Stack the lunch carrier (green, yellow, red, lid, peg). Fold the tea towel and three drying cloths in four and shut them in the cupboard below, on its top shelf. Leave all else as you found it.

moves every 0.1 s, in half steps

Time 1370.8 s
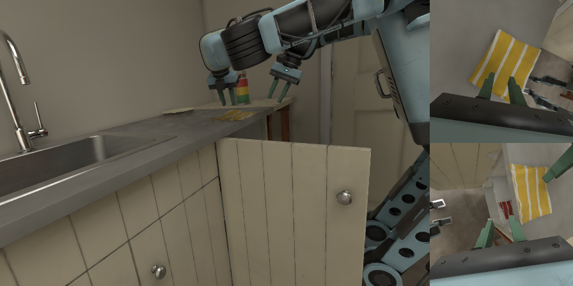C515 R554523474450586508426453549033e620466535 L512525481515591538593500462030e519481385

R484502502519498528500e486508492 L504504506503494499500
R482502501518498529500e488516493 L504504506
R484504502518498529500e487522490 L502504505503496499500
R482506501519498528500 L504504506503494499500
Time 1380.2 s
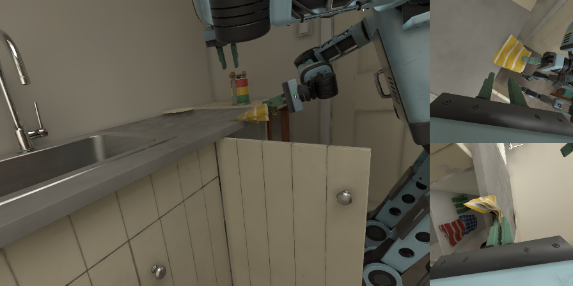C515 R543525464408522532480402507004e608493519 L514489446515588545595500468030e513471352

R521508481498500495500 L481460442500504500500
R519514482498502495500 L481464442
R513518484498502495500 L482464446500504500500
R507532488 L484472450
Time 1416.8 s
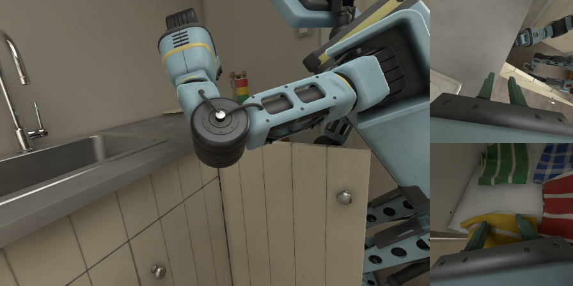C515 R499631481432572511517502598060e613584483 L495516421518588543593499463030e499521344

R492508514499508497500
R490508513501508498500
R490510513501506498500
R490508513501506498500
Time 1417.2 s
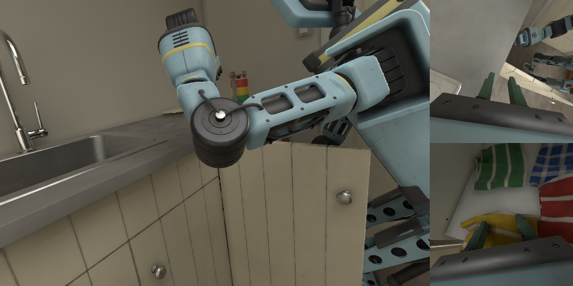C515 R497631484433573514523502597060e611583482 L495516421518588543593499463030e499521344

R490508513501506498500
R493508510501506498500
R497508507
hold
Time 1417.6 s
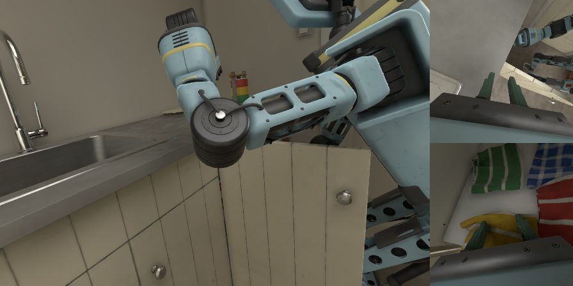C515 R495631485433573516525502597060e609582481 L495516421518588543593499463030e499521344

hold
hold
hold
R501510503
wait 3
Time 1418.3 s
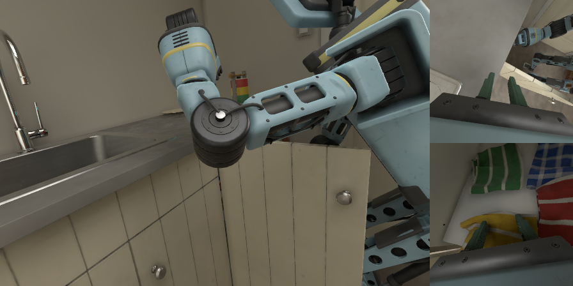C515 R495631485433572516525502597060e609582481 L495516421518588543593499463030e499521344

hold
R498510506499502497500
R493510512499504497500
R488510517501506498500
R488510517
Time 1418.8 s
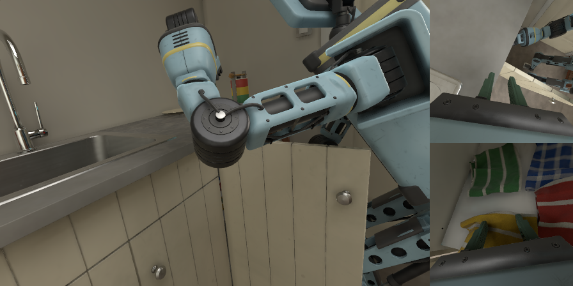C515 R494631487433573518528502596060e607581481 L495516421518588543593499463030e499521344

R487510514501504498500
R487510514499506497500
R487508514
R489510515501504498500
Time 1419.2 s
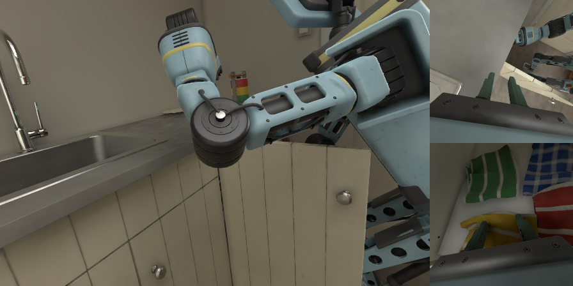C515 R491631489434573519530502595060e603580481 L495516421518588543593499463030e499521344

R488510517500504500500
R489510515501504498500
R489510515501506498500
R487510514
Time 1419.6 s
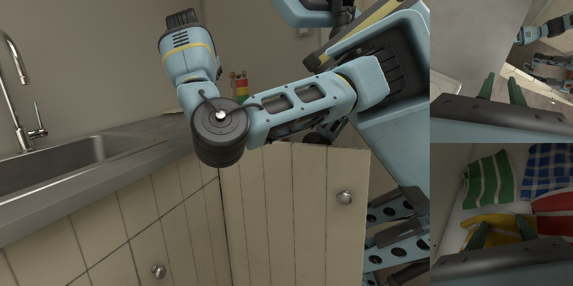C515 R488631492434572522533502594060e600578481 L495516421518588543593499463030e499521344

R487510514499504497500
R489510515499504497500
R493510512501504498500
hold
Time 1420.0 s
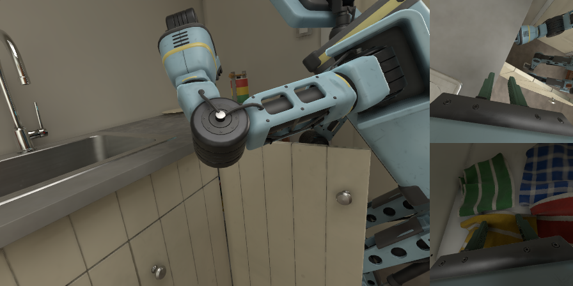C515 R486631494435572523536502593060e597576482 L495516421518588543593499463030e499521344

hold
R502502501
hold
R501496503
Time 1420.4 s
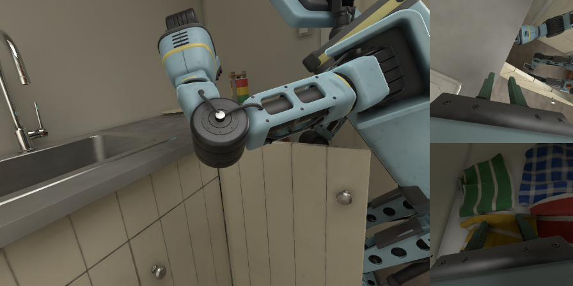C515 R486631494435573524536502593060e597576482 L495516421518588543593499463030e499521344

R502486501
R500478500
R500472496500504500515
R503472493500508500500
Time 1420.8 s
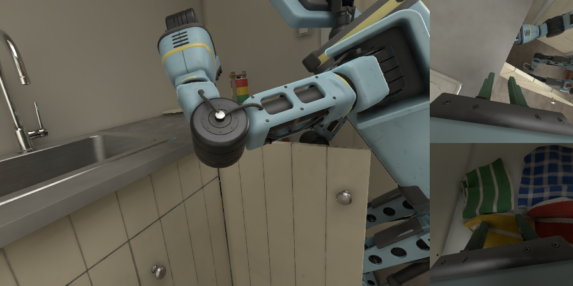C515 R486626494436573524537502593067e598576481 L495516421518588543593499463030e499521344

R504474486501510498523
R505476483501512498500
R506476481501514498516
R507480483501514498500e496498483
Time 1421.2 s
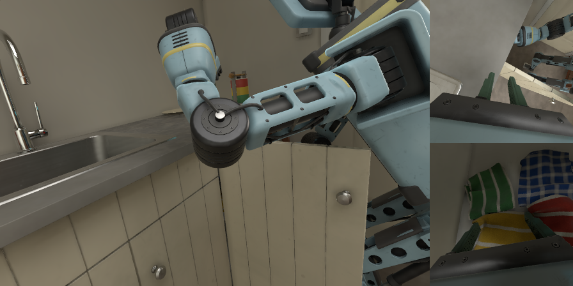C515 R487621491439574530545501589103e598577477 L495516421518588543593499463030e499521344

R504482484501512498500e494496493
R504488491501508498500e496498500
R502494494500506500500e498498506
R501498498
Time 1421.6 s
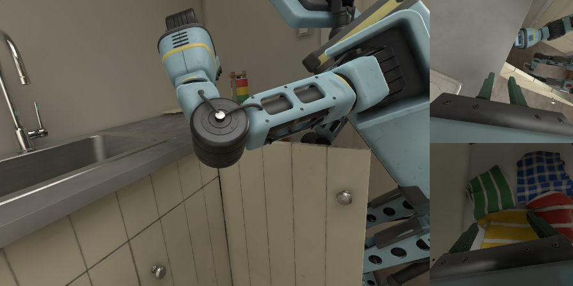C515 R488618488442574535552500586105e597576476 L495516421518588543593499463030e499521344

hold
hold
R498502499
R494504498500500500497
R487508499500502500500
